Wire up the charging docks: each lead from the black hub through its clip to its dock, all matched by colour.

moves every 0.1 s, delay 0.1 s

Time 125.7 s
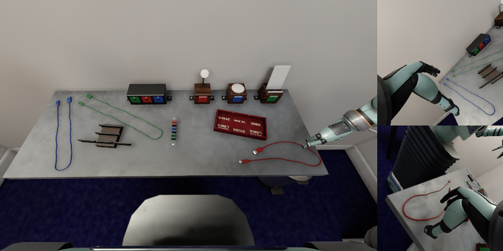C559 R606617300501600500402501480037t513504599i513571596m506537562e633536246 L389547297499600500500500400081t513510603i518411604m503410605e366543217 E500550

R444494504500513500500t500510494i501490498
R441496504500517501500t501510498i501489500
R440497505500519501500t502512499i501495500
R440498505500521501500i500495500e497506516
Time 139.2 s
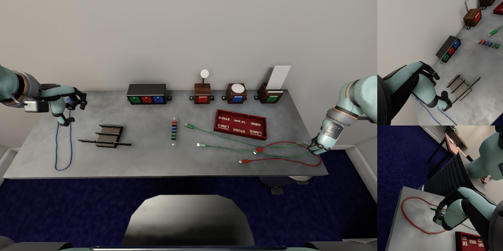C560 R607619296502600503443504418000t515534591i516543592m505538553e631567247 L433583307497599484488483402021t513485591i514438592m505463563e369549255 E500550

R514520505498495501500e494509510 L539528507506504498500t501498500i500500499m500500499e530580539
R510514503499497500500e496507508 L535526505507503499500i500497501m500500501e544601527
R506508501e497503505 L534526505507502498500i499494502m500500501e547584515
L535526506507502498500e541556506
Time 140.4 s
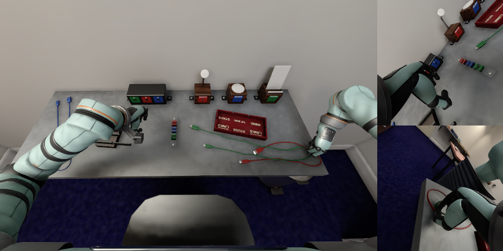C560 R613628299500600500448500414000t515534591i516544592m505538553e630570250 L463605314500600500479500402019t514483591i514439591m505463562e395596268 E500550

hold
hold
R499498499 L498498498
hold
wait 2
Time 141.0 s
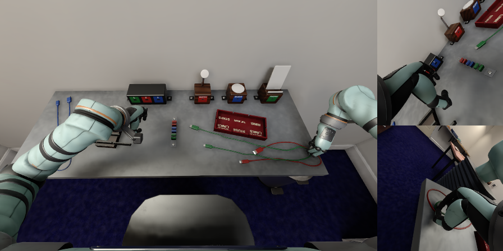C560 R613628299500600500448500414000t515534591i516543592m505538553e630570250 L462605313500600500479500402019t514483591i514439591m505463562e395596268 E500550

L500498499e496492504
Le483471512
Le475452518
Le477445518
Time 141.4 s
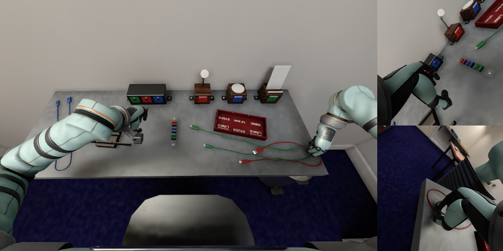C560 R613628299500600500448500414000t515534591i516543592m505538553e630570250 L463605313500600500479500402019t514483591i514439591m505463562e389584272 E500550

Le483445516
Le489447515
Le493450513
Le499453512
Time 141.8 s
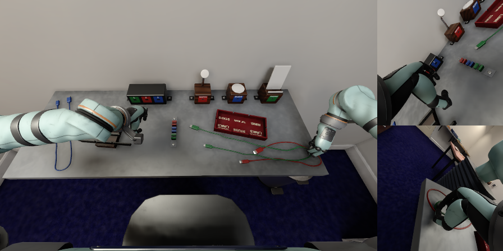C560 R613628298500600500448500414000t515534591i516543592m505538553e630570250 L462605313500600501479501402019t514483591i514439591m505463562e383561279 E500550

Le502455511
Le505459510
Le507461509
L499499499e508471507
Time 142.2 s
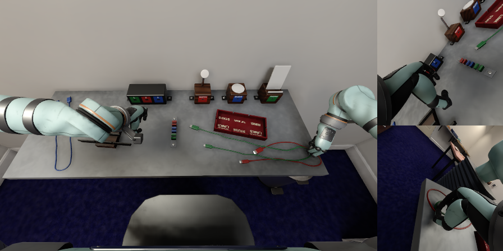C560 R613628299500600500448500414000t515534591i516543592m505538553e630570250 L462605313500600501479501402019t514483591i514439591m505463562e385543283 E500550

hold
hold
L500499499
Rt504521486i505481486m500500501 L507501501
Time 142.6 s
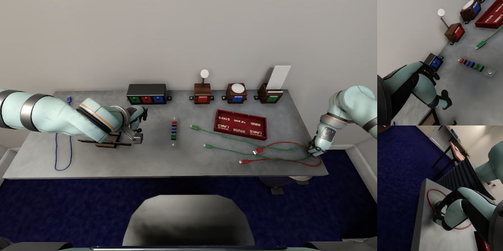C560 R613628299500600500448500414000t515534591i516543592m505538553e630570250 L463605313500600500479500402019t514483591i514439591m505463562e386540284 E500550

Rt501502505i500499505m500498503 L515504503499501500500
Rt499477512i497524512m500499508 L522506504499502500500
Rt499467511i497534511m500499505 L526508506499502499500
Rt498458507i498539505m500500503 L528509507499502499500
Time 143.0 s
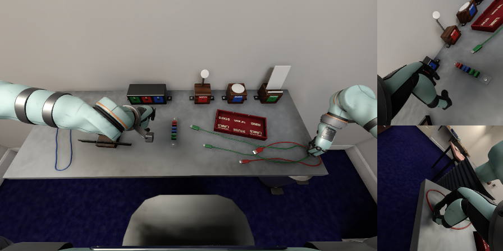C559 R613627299501600501448501415006t515526600i514554602m505536559e631569251 L472608316501600499477499403019t514483591i514439591m505463562e394544292 E500550

Rt497459501i498540500m500500504 L529509507499503499500
Rt497464495i499535495 L531509507499503499500
Rt498474493i500526493 L531509507499502499500
Rt499487495 L530508506499502499500
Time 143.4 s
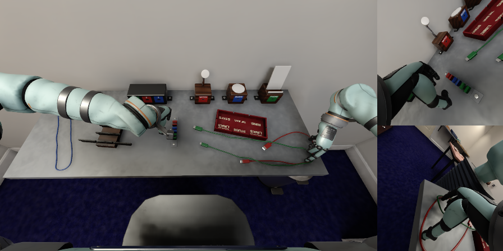C560 R613627299500600500448500415067t512485601i512593601m505536563e630569250 L484613319502600496474497404019t514483591i514439591m505463562e405550299 E500550

Rt500495498i501505498 L528507506500503498500
Rt501515505i500484506m500500499 L528507506500503498500e525508510
Rt502533508i501466508m500500498 L528508506499502499500
Rt502549505i502450503m500500497 L527508506499502499500
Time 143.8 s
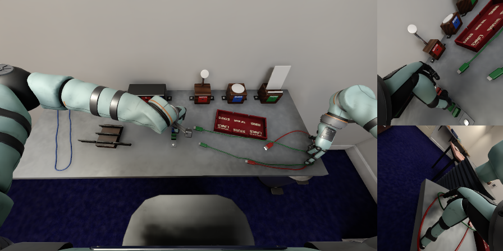C559 R613627299500600500448500415063t512488602i512592602m505536562e630569250 L497617322503600495470496405019t514483591i514439591m505463562e417554305 E500550

R500502499t503555497i504443495m500500497 L526508506499502499500
R501499500t503543494i504455493m500500497 L522507506500502499500
R501494500t502524495i503482495m500500497 L517505505500502499500
R500483499t498467499i497540503m500500502 L509501502
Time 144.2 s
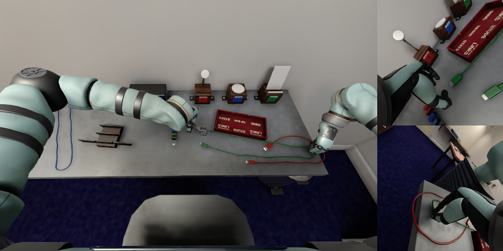C560 R613625299500600500448500414000t513530604i515542601m505536558e630567250 L507621324503600493467495406019t514483591i514439591m505463562e424557306 E500550

R499475498t500459497i497548501m500500502
R498476497t500464497i499539499e504478502
R498482498t501488498i501510498m500500503
R499490499t501501501i501496501
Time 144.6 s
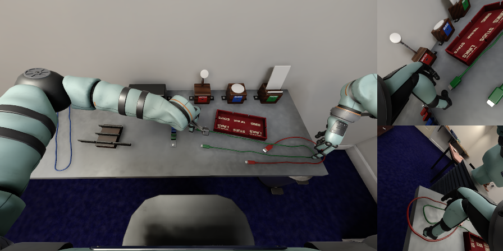C560 R613616299501600500448501414056t513493602i513587603m505536561e632559250 L507621324504600494467496406019t514483591i514439591m505463562e425557306 E500550

R500496500t500504501
hold
hold
R499498498
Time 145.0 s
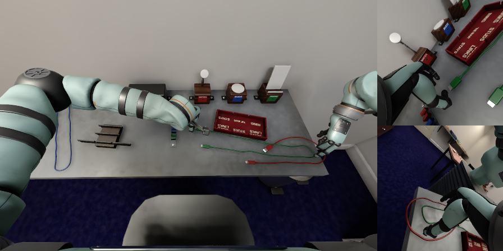C560 R613616298500600500448500414049t513497604i513581605m505536563e632558250 L507621324504600494467495406019t514483591i514439591m505463562e425557306 E500550

hold
L503501498500498500500
L511504496500496500500
L516506494500495500500
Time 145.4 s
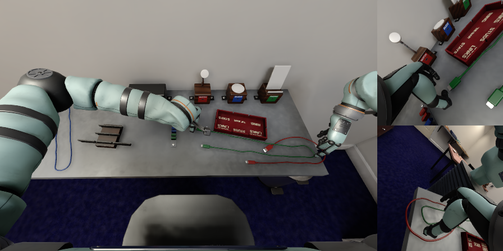C560 R613616298500600500448500414049t513497604i513581605m505536563e632558250 L510622323504600494470495405019t514483591i514439591m505463562e428559307 E500550

L517507494501494499500
L512506496501496499500
L504506498500498500500
L500506498
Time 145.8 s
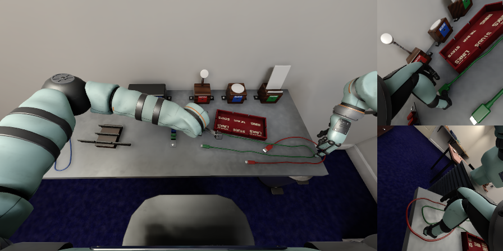C560 R613616298500600500448500414049t513497604i513581605m505536563e632558250 L515625322505600494475496403019t514483591i514439591m505463562e434562307 E500550

L499506499
L499507499
L499509499
L499507499
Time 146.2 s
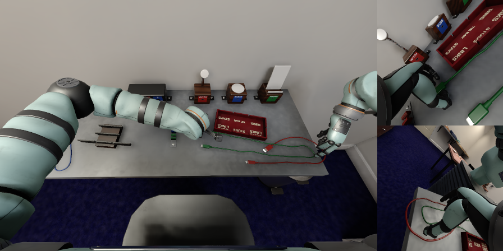C560 R613616298500600500448500414049t513497604i513581605m505536563e632558250 L515629322505600495476496403019t514483591i514439591m505463562e434565306 E500550

L499504498
hold
Li500500502
Li500500503
Lt500495500i500503502
hold
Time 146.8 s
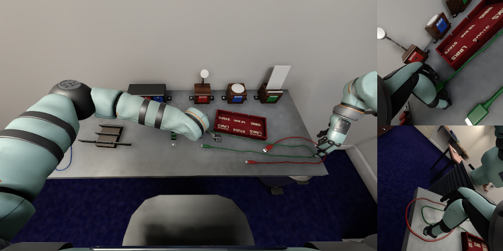C560 R613616299500600500448500414049t513497604i513581605m505536563e632558250 L515629322505600495476496403019t514482590i514439590m505463562e434565306 E500550

Li500504502
hold
Li500503502
Lt500499500i500504501
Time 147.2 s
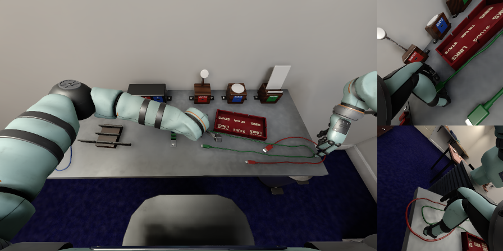C560 R613616299500600500448500414049t513497604i513581605m505536563e632558250 L515629322505600495476497403012t514477590i514442590m505463562e434565306 E500550

Lt500498500
Lt500497500
Li500503502
Lt500497501
hold
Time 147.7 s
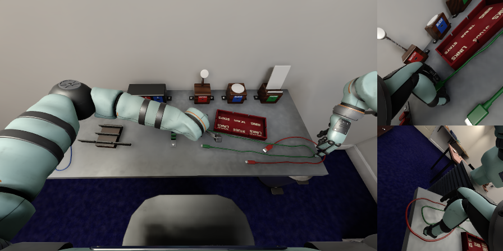C560 R613616299500600500448500414049t513497604i513581605m505536563e632558250 L515629322505600495476497403008t514475590i515445590m505463562e434565306 E500550

Li500504501
Lt500498500
Li500504501
Lt501498498i501503499
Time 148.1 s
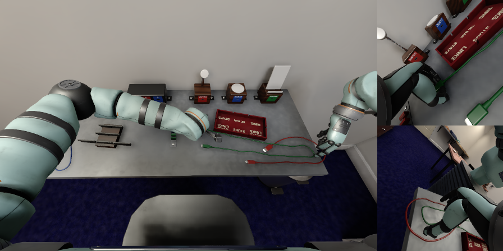C560 R613616299500600500448500414049t513497604i513581605m505536563e632558250 L515629322505600495476496403006t514473590i515447591m505463562e434565306 E500550

Lt502488493i502511494m500500498
Lt503480488i504518489m500500497
Lt503479487i504520488
L498500498t502480489m500500497
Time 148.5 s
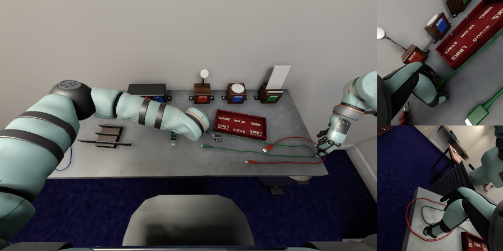C560 R613616299500600500448500414049t513497604i513581605m505536563e632558250 L515629322505600495476496403002t515470588i515448590m505463560e434565306 E500550

L498496498
L499490499t502482490i504521486m500500497e501491502
L499484499e500487503
L499486499
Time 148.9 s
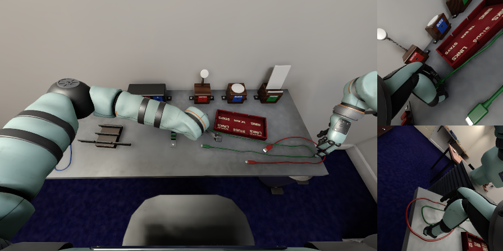C560 R613616298500600500448500414049t513497604i513581605m505536563e632558250 L515627322505600494476496403002t515469588i515448591m505463557e434562307 E500550

L499492499i504521484m500500498
hold
hold
Lm500500498
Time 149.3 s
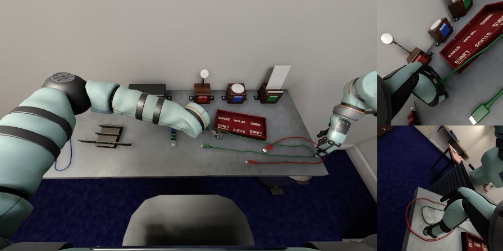C560 R613616298500600500448500414049t513497604i513581605m505536563e632558250 L515624322505600494476496403002t515469588i516448591m505463555e434561307 E500550

L498498497
L494494489501496500500
L487491481502492501500
L476492477503489503500
L467495479503487503500
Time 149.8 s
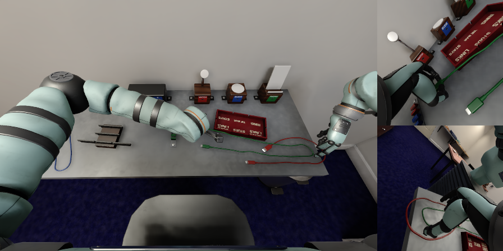C560 R613616298500600500448500414049t513497604i513581605m505536563e632558250 L511622317504600497483498401001t515469588i516448591m505463553e432560307 E500550

L464499486502490502500
L464503493501494502500t502483490m500499499
L466504497
L468503498
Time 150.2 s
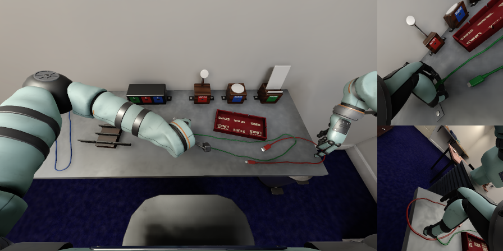C560 R613616299500600500448500414049t513497604i513581605m505536563e632558250 L496623312502600500496500400002t515469588i516448591m505463553e422559305 E500550

L472501499e475495493
L478501499t502483491i504522483
L487500499
L496499499500499500500
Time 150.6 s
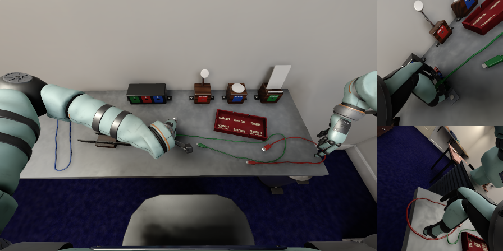C560 R613615298500600500448500414049t513497604i513581605m505536563e633558250 L485623312502600500496500400002t515470588i516448591m505462552e413557302 E500550

hold
hold
L491499500500495501500
L484499500500490502500
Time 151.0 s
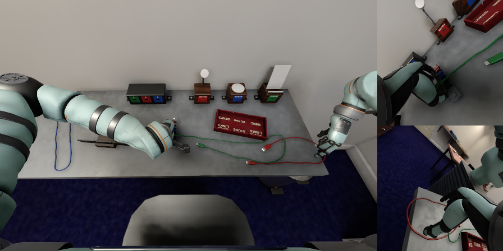C560 R613615298500600500448500414049t513497604i513581605m505536563e632558250 L484623312502600500498500400002t515470588i516448591m505462552e413558302 E500550

L484500499500490501500
L488502498500492500500
L492504498500496501500
L496505499500499503500
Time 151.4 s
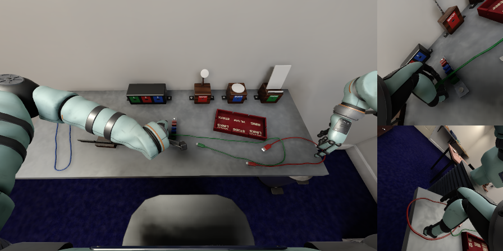C560 R613615298500600500448500414049t513497604i513581605m505536563e632558250 L479625312500600500511500401002t515470588i516448591m505462552e411558301 E500550

L498504499500500504500
L498503499500500504500
Lt502483492i504521482
hold
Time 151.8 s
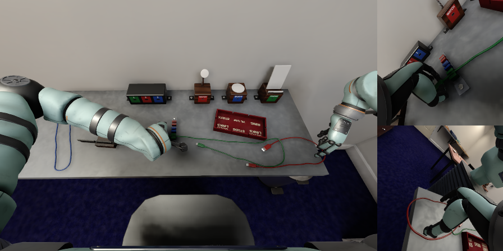C560 R613615298500600500448500414049t513497604i513581605m505536563e632558250 L478627312495600500511500401002t515470588i516448591m505462552e413559302 E500550

hold
hold
L499500499499500502500
L498501498499500503500
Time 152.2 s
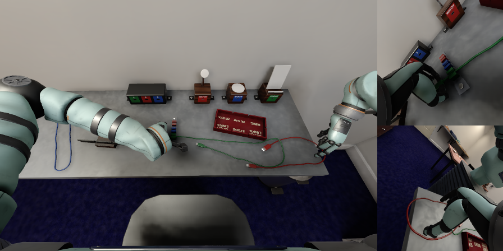C560 R613615298500600500448500414049t513497604i513581605m505536563e632558250 L478627312494600500511500401003t515470589i516448591m505462552e414559302 E500550

L497501499499502503500
L496501501500506502500
L493500503500515500500
L491499505500524498500e470490487
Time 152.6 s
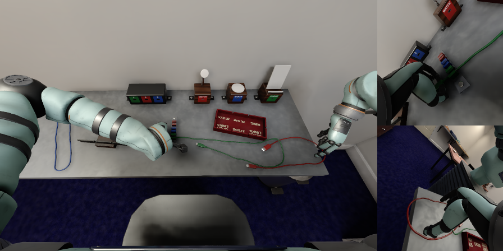C560 R613615298500600500448500414049t513497604i513581605m505536563e632558250 L476628312490600499504500400003t515470589i516448591m505462552e410558301 E500550

L489498510500528496500e465483483
L488497514500527495500
L489496514500522495500
L492495512501517495500
